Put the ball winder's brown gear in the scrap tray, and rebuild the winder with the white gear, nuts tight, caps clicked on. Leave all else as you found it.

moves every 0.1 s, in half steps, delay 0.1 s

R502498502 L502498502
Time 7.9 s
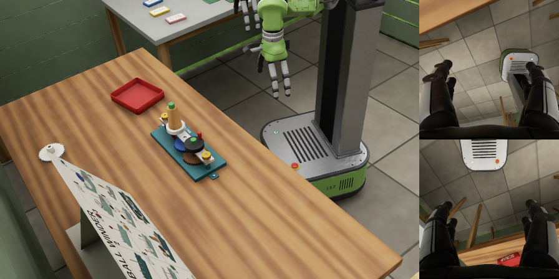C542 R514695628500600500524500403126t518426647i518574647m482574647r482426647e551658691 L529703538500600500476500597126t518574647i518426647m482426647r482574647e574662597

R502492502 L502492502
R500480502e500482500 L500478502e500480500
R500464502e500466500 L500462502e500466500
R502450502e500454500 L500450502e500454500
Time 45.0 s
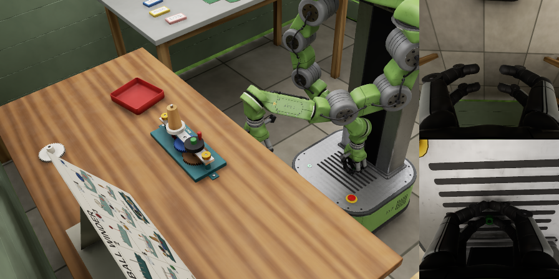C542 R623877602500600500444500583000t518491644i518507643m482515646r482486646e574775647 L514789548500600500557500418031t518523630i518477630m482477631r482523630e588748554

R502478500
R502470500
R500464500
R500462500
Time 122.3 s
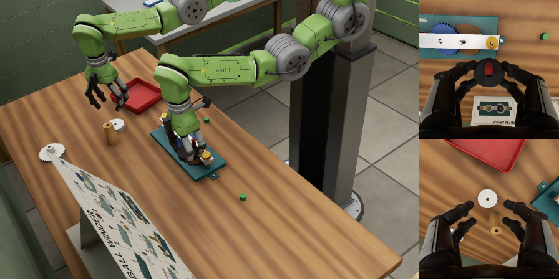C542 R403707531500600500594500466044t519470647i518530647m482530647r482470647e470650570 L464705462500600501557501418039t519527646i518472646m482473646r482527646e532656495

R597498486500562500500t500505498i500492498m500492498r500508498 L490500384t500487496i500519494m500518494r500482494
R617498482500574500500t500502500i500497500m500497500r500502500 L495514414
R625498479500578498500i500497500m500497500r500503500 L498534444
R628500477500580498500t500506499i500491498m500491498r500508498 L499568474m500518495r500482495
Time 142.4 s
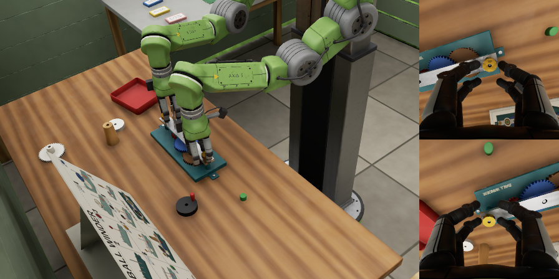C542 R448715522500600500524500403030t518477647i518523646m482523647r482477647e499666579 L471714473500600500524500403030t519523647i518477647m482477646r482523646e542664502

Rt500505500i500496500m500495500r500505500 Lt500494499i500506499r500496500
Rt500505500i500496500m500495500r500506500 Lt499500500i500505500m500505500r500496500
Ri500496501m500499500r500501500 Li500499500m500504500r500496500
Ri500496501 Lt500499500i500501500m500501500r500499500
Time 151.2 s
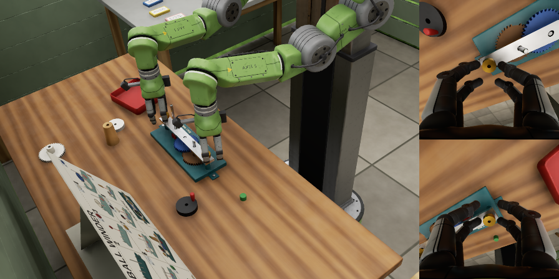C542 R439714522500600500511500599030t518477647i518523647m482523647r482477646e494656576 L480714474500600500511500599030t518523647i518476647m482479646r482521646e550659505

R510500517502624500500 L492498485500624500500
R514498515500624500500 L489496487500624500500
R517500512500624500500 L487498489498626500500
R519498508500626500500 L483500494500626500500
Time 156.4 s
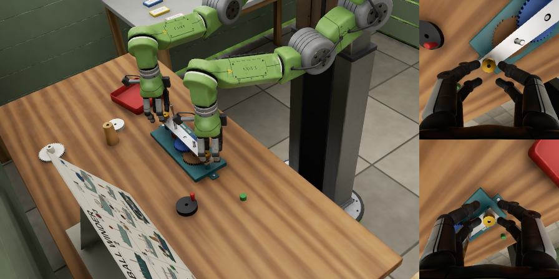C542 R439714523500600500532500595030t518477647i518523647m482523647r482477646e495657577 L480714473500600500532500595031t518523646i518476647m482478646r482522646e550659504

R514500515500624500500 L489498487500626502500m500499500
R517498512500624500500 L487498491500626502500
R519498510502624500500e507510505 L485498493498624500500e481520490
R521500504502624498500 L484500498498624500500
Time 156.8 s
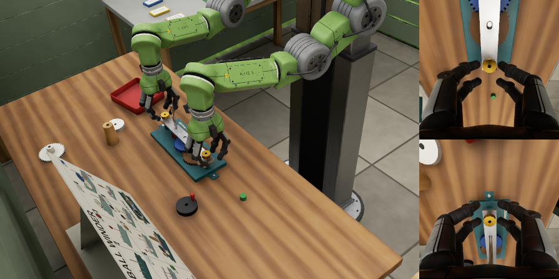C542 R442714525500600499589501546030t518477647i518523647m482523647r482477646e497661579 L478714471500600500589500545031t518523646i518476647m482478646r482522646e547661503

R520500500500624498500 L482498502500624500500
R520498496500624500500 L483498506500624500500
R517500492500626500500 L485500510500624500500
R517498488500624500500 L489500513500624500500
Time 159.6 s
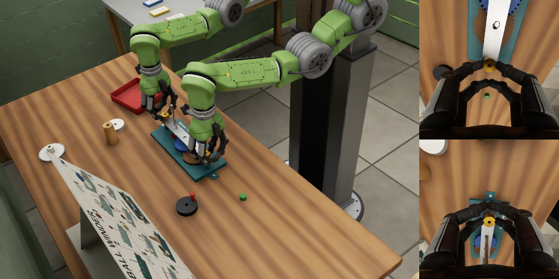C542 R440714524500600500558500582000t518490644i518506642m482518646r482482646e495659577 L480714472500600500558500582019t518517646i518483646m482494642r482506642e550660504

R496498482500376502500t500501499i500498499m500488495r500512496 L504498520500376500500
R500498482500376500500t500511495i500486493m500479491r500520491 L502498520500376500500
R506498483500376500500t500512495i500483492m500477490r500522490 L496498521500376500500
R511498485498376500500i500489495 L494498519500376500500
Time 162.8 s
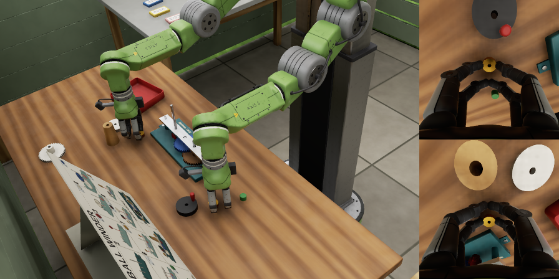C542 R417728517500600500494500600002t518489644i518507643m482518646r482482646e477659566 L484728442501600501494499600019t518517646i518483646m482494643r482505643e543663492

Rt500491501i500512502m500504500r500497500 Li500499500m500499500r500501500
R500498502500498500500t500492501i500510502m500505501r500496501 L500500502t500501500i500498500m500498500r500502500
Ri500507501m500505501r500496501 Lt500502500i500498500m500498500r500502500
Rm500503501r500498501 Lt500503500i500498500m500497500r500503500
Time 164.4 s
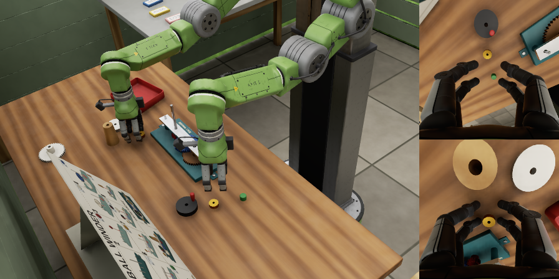C542 R417728517500600500493500600030t518477647i518523647m482523647r482477647e477659566 L483705444499600500518501598040t518528647i518472647m482473646r482527647e543656493

L470496543500614500500
L469498547502616500500
L467500552502618500500
L469500555500618500500
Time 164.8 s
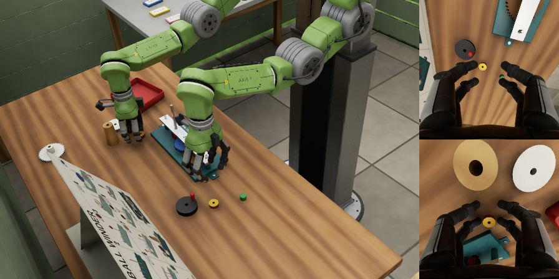C542 R417728517500600500493500600030t518477647i518523647m482523647r482477647e477659566 L477705453500600500583500556040t518528647i518472647m482472646r482528647e540659495

L470498557500618500500
L472498559500618500500
L472498561500618500500
L474500565500618500500
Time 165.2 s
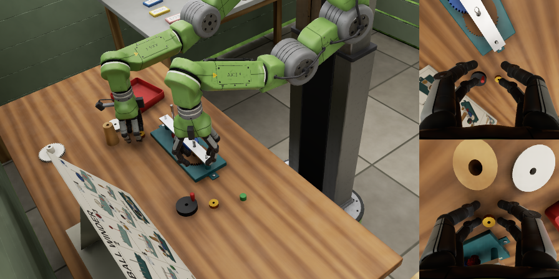C542 R417728517500600500493500600030t518477647i518523647m482523647r482477647e477659566 L470705465500600500597500475040t518528647i518472647m482472646r482528647e538661498

L476498565500618500500
L480498564500618500500
L484498562500618500500
L484500562502618500500
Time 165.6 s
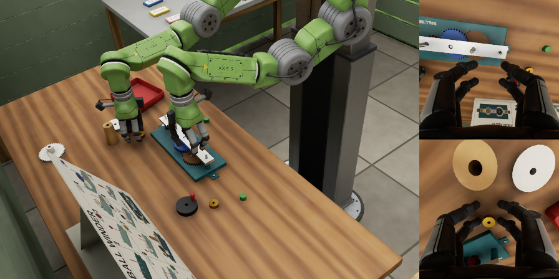C542 R417728517500600500493500600030t518477647i518523647m482523647r482477647e477659566 L465705478500600499546499411040t518528647i518472647m482472646r482528647e536664502

L486500560502618500500
L486500560500618500500e494500517
L488498558500618500500e494498517
L489502551500608500500e493498515
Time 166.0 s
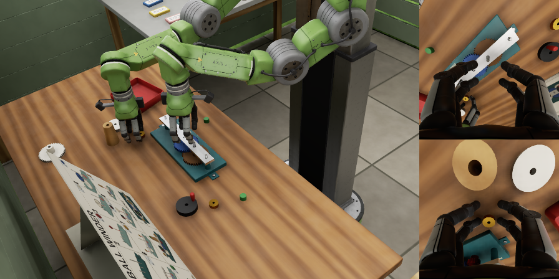C542 R417728517500600500493500600030t518477647i518523647m482523647r482477647e477659565 L462705490500600499465499406040t518528647i518472647m482472646r482528647e534664506

L490512541500592500500
R502498500 L493534529500566500500
L497566514502536500500
L501570506502514502500
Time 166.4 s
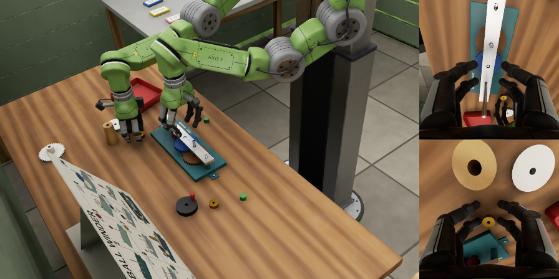C542 R417728517500600500493500600030t518477647i518523647m482523647r482477647e477659566 L460708497500600499421500439040t518528647i518472647m482472646r482528647e533666508

L502546500
L502518500t500494500i500506500m500505500r500494500
Lt500488500i500511500m500511500r500489500
Li500512500m500512500r500489500
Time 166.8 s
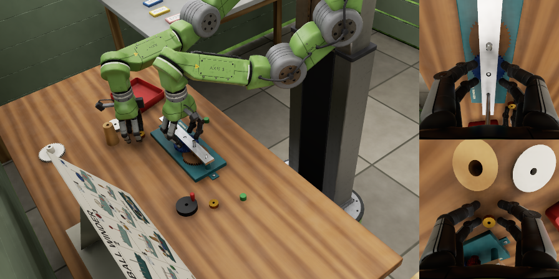C542 R417729517500600500493500600030t518477647i518523647m482523647r482477647e477659566 L459718498500600500417500444035t518525647i518474647m482474647r482525647e535670508

Lt500493498i500511497m500511497r500489497
L502500500500498500500t500484493i500524490m500523490r500477490
R502498500 Lt500474486i500536480m500536480r500464480
Lt500473486i500537479m500537479r500463479
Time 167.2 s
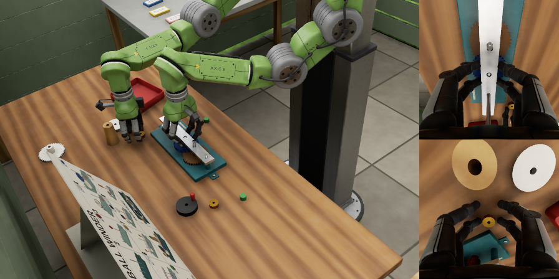C542 R417729517500600500493500600030t518477647i518523647m482523647r482477647e477659566 L460719498500600500418500443024t518520647i518480647m482480646r482520646e535670508

R502488500 L502494502
R502472502 L502488502
R502444502 L502474502t500475487
R504414502 L504458500
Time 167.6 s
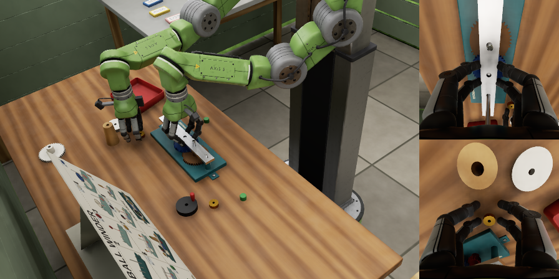C542 R417725517500600500493500600030t518477647i518523647m482523647r482477647e478657566 L460718498500600500418500443023t518519646i518480646m482480646r482519646e535670508

R504388500 L502432500
R502376500 L502404500
R506384501500510500500t500494500i500505500m500505500r500495500 L502392500
R510402501502524498500t500489500i500511500m500511500r500489500 L502396500
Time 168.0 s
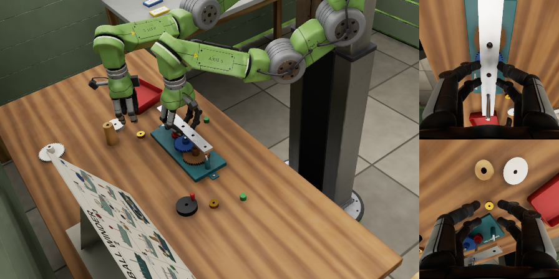C542 R417703517499600499494501600030t518477647i518523647m482523647r482477647e478649566 L460702498499600500418499443023t518519646i518480646m482480646r482519646e533662508

R522432500502548498500t500484500i500516500m500516500r500484500 L507422493
R534464497502580498500t500486500i500515500m500515500r500485500 L516454480
R546488495502602498500 L532480457
R551496491500614500500 L551492428
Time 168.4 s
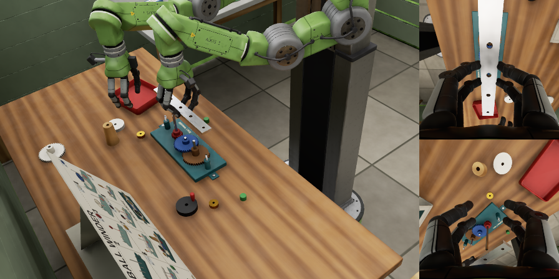C542 R422691517500600500536500593062t518460647i518539647m482539647r482461647e480648566 L462689495500600500418500443023t518519646i518480646m482480646r482519646e534654507

R553498489500618500500e524518502 L565496409
R555500486500618498500e524506502 L572498398
R554498482500618498500 L574498396
R552500481500618498500 L574500396
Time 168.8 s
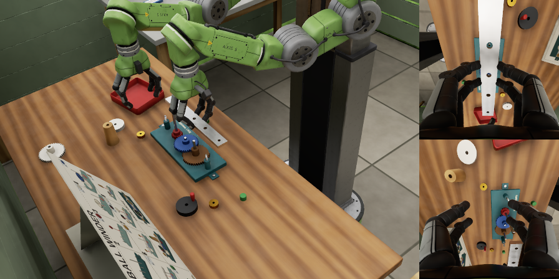C542 R433691514499600499593501537067t518458647i518542647m482542647r482458647e486651567 L474689476499600501418500443023t518519646i518480646m482480646r482519646e543654502

R550500477500618498500 L572500396
R546500475500618498500 L572498396
R544500475502618498500 L572498396
R544498475500618498500 L570498398
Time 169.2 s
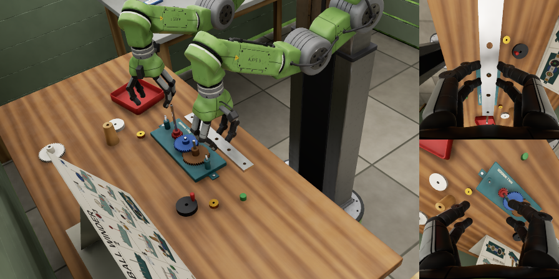C542 R442691509499600500590500456067t518458647i518542647m482542647r482458647e489656565 L489689455499600501418500443023t518519646i518480646m482480646r482519646e548654496

R542498474500618500500 L561502411
R540500476500618500500 L549510433
R538500478500618498500 L530510459
R536500480498620498500 L512506483
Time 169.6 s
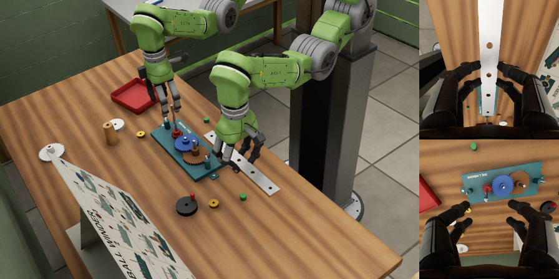C542 R451691503499600500527501404067t518458647i518542647m482542647r482458647e492656563 L501691438500600501418500443023t518519646i518480646m482480646r482519646e549656491

R534498480498618498500
R532498483500616500500
R529498487500604500500 L500496504
R523500492500582500500 L502498504498500500500
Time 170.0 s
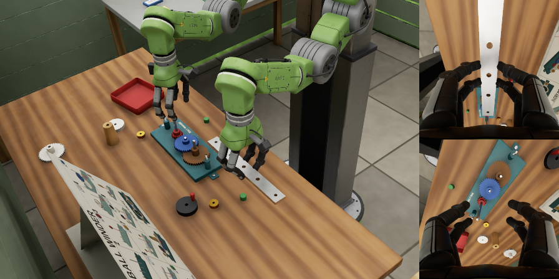C542 R457691499500600500456500410067t518458647i518542647m482542647r482458647e493656561 L501691436500600501418500443023t518519646i518480646m482480646r482519646e549656490

R516518496498554500500
R508548499
R502576502500506500500
R500594502 L498496502
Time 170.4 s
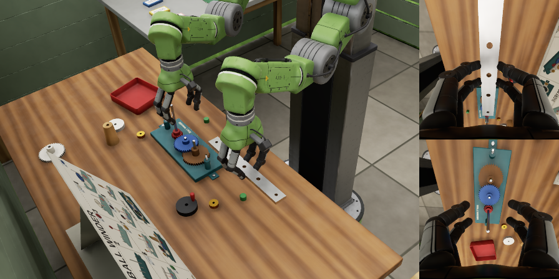C542 R460695498499600500423500436068t518458647i518542647m482542647r482458647e495660561 L501691437500600500418500443023t518519646i518480646m482480646r482519646e549657491

R500602504498500500500
R500602504
R502584504498500500500
R502554502
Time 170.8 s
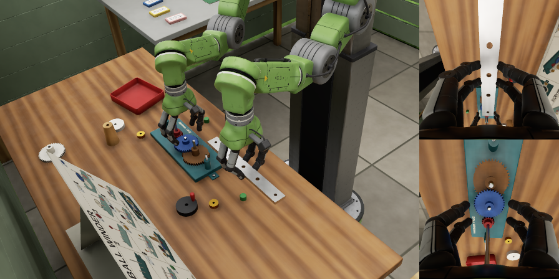C542 R460718498500600501423501436068t518458647i518542647m482542647r482458647e496673564 L501691436500600500418500443023t518519646i518480646m482480646r482519646e549656491

R500526502
R500508502
Rt500506500i500494500m500495500r500505500
R500500504t500511500i500489500m500489500r500511500
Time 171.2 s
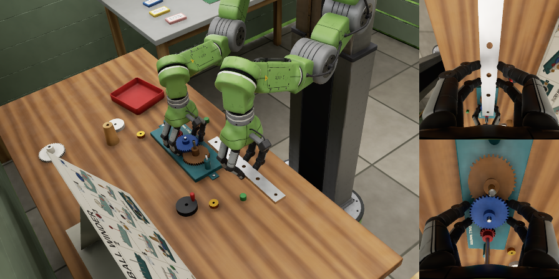C542 R460723497500600500423500436067t518458647i518542647m482542647r482458647e496674564 L501691437500600500418500443023t518519646i518480646m482480646r482519646e549656491

Rt500512500i500488500m500488500r500512500 Lt500475488i500537479
Rt500502500i500497500m500497500r500503500
Rt500511497i500482496m500482496r500518496
Rt500522493i500466489m500466489r500534489
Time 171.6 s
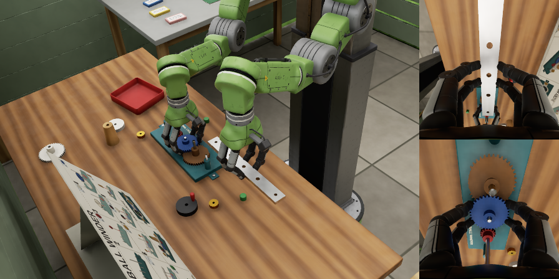C542 R460723498500600500423500436055t518465647i518536647m482537647r482463647e496674565 L501691437500600500418500443023t518519646i518480646m482480646r482519646e549656491

Rt500528490i500459484m500458484r500542484
hold
Rm500460485r500540485
hold
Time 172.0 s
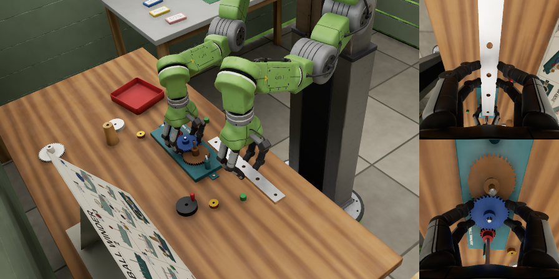C542 R460724498500600500423500436051t519468646i518534646m482535646r482466646e496674565 L501691437500600500418500443023t518519646i518480646m482480646r482519646e549656491

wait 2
L502496504
hold
L500498504
hold
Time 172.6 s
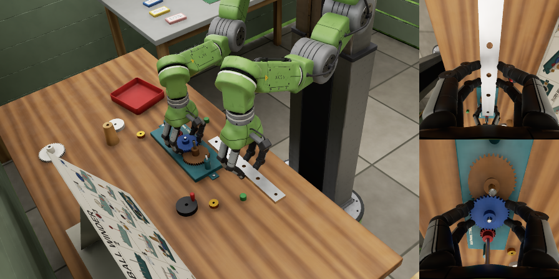C542 R460724498500600500423500436051t519468646i518534646m482535646r482466646e496674565 L501691437500600500418500443023t518519646i518480646m482480646r482519646e549656491

R500494502t499524493i500463487m500462487r500537487
R500480502t499521494i500466489m500466489r500533489
R502462502t499519495i501469491m501469491r501531491
R502432502t499518495i501471491m501471491r501529491
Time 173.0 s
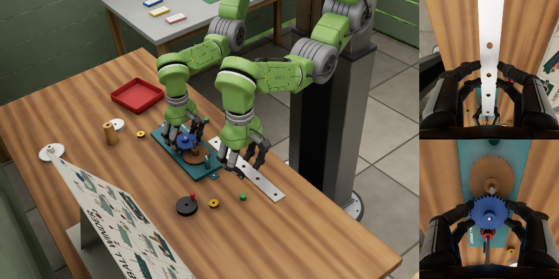C542 R460720498500600500423500436051t519467646i518534646m482535646r482465646e496673564 L501691437500600500418500443023t518519646i518480646m482480646r482519646e549656491

R500412502t499517495i501472492m501472492r501527492
R500418502t499516496i501473493m501473493r501526493
R502442504500498500500i501474493m501474493r501526493
R513470505502486500500t499516496i501475493m501474493r501525493
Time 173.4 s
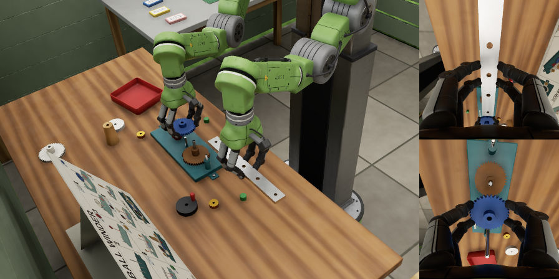C542 R460705498499600500423499436051t519467646i518534646m482535646r482465646e495668562 L501691437500600500418500443023t518519646i518480646m482480646r482519646e549656491

R525488507502468500500
R546498513500442500500i501475494m501475494r501525494
R562500518500418498500t499515497i501476494m501475494r501524494
R574498519500402500500i501476494m501476494r501524494 L502496504
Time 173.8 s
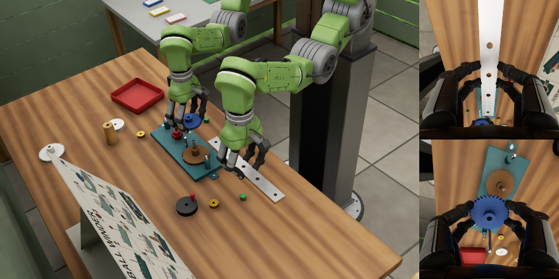C542 R468704499500600500452500412052t519467646i518534646m482535646r482465646e499667566 L501691437500600500418500443023t518519646i518480646m482480646r482519646e549656491

R580498520500394500500i501476494m501475494r501524494
R580500520500392500500
R576502518502396500500 Lt501476489r500464481
R566506515502412500500
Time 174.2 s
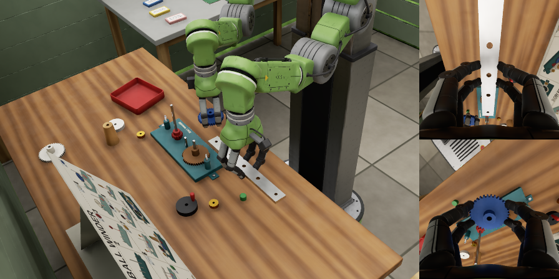C542 R484704503499600500525500403052t519467646i518534646m482535646r482465646e506666573 L501691437500600500418500443023t518519646i518480646m482480646r482519646e549656491

R554518513502430498500i501476494m501476494r501524494
R531546511500458498500
R515576507500480498500
R504590504
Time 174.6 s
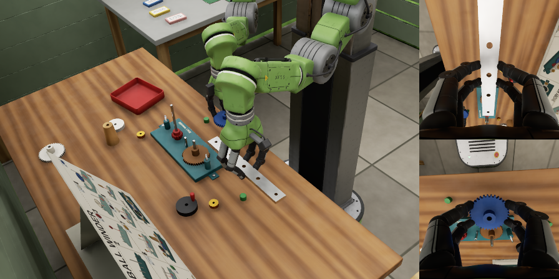C542 R492713505500600500557500418052t519467646i518534646m482535646r482465646e509670577 L501691437500600500418500443023t519519646i518480646m482480646r482519646e549656491

R500586502
R500564502
R500540502
R500516504
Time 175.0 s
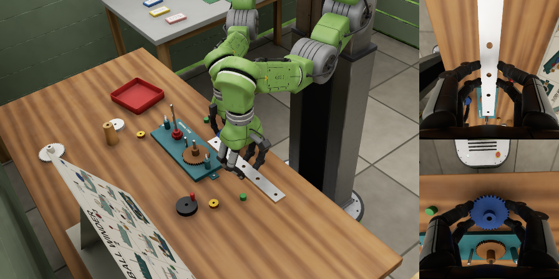C542 R492727505500600501557500418052t519467646i518534646m482535646r482465646e509675579 L501691437500600500418500443023t519519646i518480646m482480646r482519646e549656491

Rt500512497i501482496m501482496r501518496
Rt500504499i500494499m500494499r500506499
R500500502t500499500i500501500m500501500r500499500
Rt500499500i500501500m500501500r500499500
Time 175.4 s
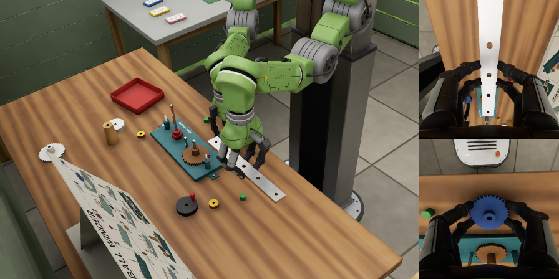C542 R492727505500600500557500418054t519465646i518536646m482536646r482463646e509675579 L501691437500600500418500443023t519519646i518480646m482480646r482519646e549656491

Rt500498500i500501500m500502500r500499500
R500498502t500498500i500502500m500502500r500498500
Rt500494500i500505500m500505500r500495500
Ri500506500m500505500r500494500
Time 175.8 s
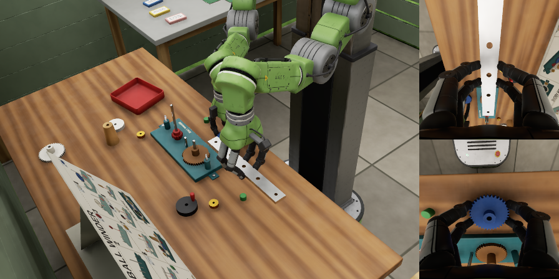C542 R492727505500600500557500418060t519462646i518538646m482539646r482461646e509675579 L501691437500600500418500443023t519519646i518480646m482480646r482519646e549656491

Rt499496500i500504500m500503500r500497500
R500496502e500484500
R500482502e500482498
R500462502e500484496
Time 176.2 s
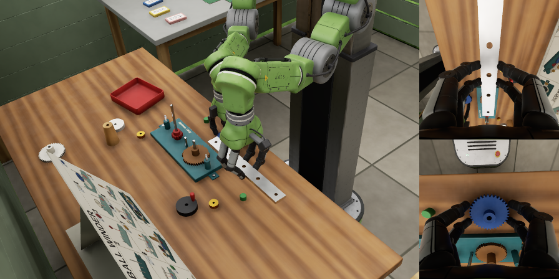C542 R492726505500600500557500418067t518459646i518542646m482542646r482457646e509673579 L501691437500600500418500443023t519519646i518480646m482480646r482519646e549656491

R500434502
R500410502
R500416502
R500440500t500503500i500497500m500497500r500503500
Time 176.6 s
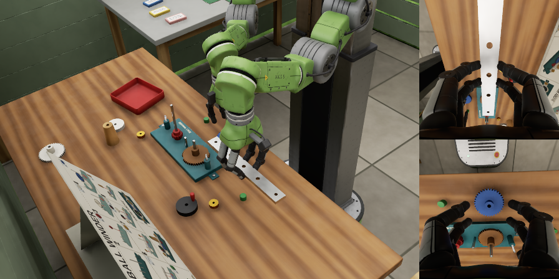C542 R492711505500600499557499418067t518458646i518542646m482542646r482457646e509669578 L501691437500600500418500443023t519519646i518480646m482480646r482519646e549656491

R487468493t500509500i500492500m500492500r500509500
R470488481t500512500i500488500m500488500r500512500
R444498460t500512500i500488500m500488500r500512500
R420500444t500511500i500488500m500488500r500512500
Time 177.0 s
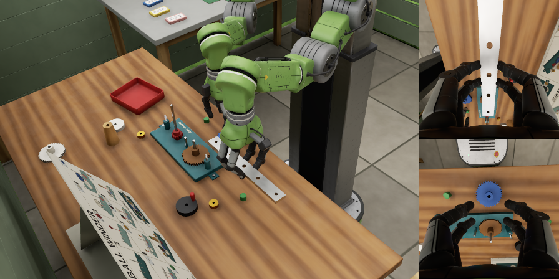C542 R486707500500600500557500418046t518470646i518532646m482532647r482468646e506666571 L501691437500600500418500443023t519519646i518480646m482480646r482519646e549656491

R407498433t500502500i500496500m500496500r500504500
R405498433t500506499i500490498m500490498r500510498
R422498448t500502500i500497500m500497500r500503500
R446498465t500504499i500495499m500495499r500505499
